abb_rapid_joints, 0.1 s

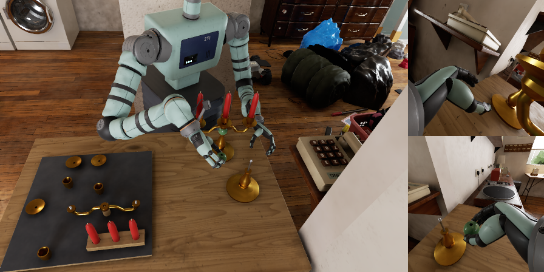R joints 28 46 -7 124 63 -92 113, 525 -229 174, 35 60 -72, 86 -51 -1, 28, tips 13 18 104, 18 58 106, 3 58 105. L joints 18 12 -32 108 -1 -45 120, 515 -4 66, 45 -84 -30, -88 -47 0, 52, tips 13 -7 105, 18 -72 105, 4 -72 105. Torso joints 257. Base. Camera 884 -623 790, -53 47 -71, 61 79 7
T_ROB_R: MoveAbsJ [28.1,46.4,-6.7,124.3,63.3,-91.6,112.6], vmax, fine, tool0;
T_ROB_R: g_MoveTo 28.1;
T_ROB_R: Set_thumb [12.9,17.6,104.2];
T_ROB_R: Set_index [17.8,58.4,105.7];
T_ROB_R: Set_middle [3.1,58.2,105.1];
T_ROB_L: MoveAbsJ [18.2,12.3,-32.1,108.1,-0.7,-44.7,119.7], vmax, fine, tool0;
T_ROB_L: g_MoveTo 52.0;
T_ROB_L: Set_thumb [12.8,-7.2,104.7];
T_ROB_L: Set_index [17.7,-71.8,105.4];
T_ROB_L: Set_middle [3.5,-71.6,105.4];
Set_torso [256.8];
Set_base [0.0,0.0,0.0];

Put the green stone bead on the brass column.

T_ROB_R: MoveAbsJ [37.1,43.5,-11.3,118.1,65.5,-91.5,110.1], vmax, fine, tool0;
T_ROB_R: g_MoveTo 13.2;
T_ROB_R: Set_thumb [13.9,29.5,101.8];
T_ROB_R: Set_index [17.4,50.4,104.0];
T_ROB_R: Set_middle [3.3,54.8,104.2];
T_ROB_L: MoveAbsJ [18.2,12.4,-32.2,108.2,-0.7,-44.6,119.7], vmax, fine, tool0;
T_ROB_L: Set_thumb [12.9,-6.9,104.7];
T_ROB_L: Set_index [17.7,-71.8,104.6];
T_ROB_L: Set_middle [3.5,-71.2,105.3];
